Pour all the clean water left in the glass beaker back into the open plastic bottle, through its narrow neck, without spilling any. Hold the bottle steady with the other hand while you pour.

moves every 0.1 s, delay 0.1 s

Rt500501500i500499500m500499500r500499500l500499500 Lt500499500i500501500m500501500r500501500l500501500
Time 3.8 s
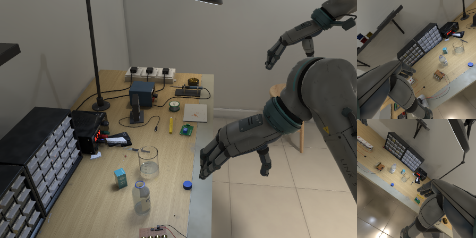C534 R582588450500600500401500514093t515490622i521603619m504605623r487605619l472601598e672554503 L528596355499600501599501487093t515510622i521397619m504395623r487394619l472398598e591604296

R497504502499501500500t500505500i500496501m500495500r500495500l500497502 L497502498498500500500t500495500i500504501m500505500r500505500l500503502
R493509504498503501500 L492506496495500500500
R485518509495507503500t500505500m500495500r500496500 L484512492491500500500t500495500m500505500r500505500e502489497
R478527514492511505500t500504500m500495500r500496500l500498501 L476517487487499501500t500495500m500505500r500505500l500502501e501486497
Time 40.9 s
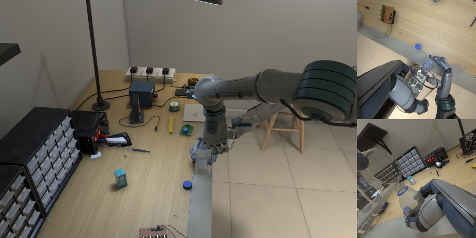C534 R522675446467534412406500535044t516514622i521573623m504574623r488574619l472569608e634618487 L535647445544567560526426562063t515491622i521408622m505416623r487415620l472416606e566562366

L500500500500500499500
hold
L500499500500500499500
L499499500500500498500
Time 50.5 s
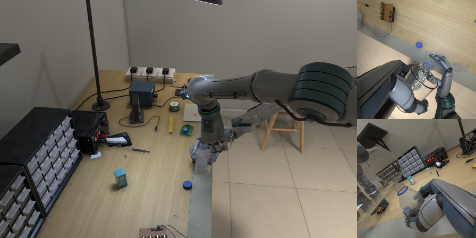C534 R522675446467534412406500535044t516514622i521573623m504573623r488574619l472569608e634618487 L534646445547565560523426563064t515491622i522409622m504416623r487415620l472416606e565564369

L506503499504500517500
L506503499505500517500e510480491
L505504498504500517500e513479496
L505503498504500517500e514479501
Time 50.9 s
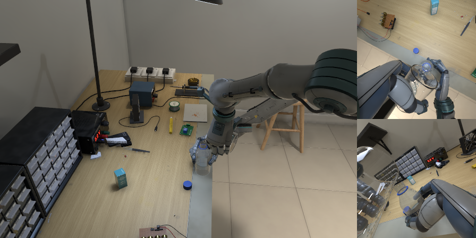C534 R522675446467534412406500535044t516514622i521573623m504573623r488574619l472569608e634618487 L536648445529571565542430558064t515491622i522409622m504416623r487415620l472416606e569555363

L505503499504500517500
L505504499504500518500t501480498i499504501m499510499r501503500
L505504499504500517500
L504503499504500513500
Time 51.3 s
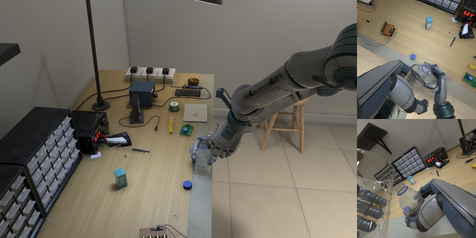C534 R522675446467534412406500535044t516514622i521573623m504573623r488574619l472569608e634618487 L537650444510572569560440553064t515491622i521408622m504416623r487415620l472416606e576546366

L502502499503499509500
L500502499502499507500
L500501499501499506500e526494531
L501501499501499506500e519497522
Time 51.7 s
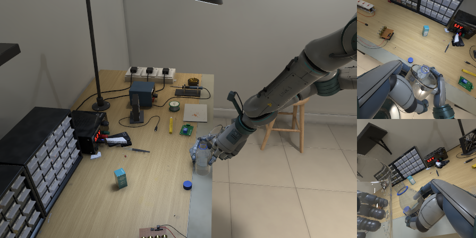C534 R522675446467534412406500535044t516514622i521573623m504573623r488574619l472569608e634618487 L538651444501569572567446551063t515491623i521408622m503416623r487415620l472416606e588539379

L503503498501500507500e502501504
L503504499502500508500
L503504500503500510500
L504503500504500512500
